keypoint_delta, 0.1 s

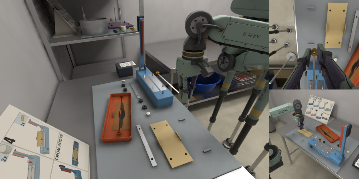R 178 310 415, 1 100 -3, -95 0 -30, 16. Base. Camera 1281, -3 55 84, 100 6 0

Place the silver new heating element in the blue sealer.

R476502561484501498514501508 B500500500
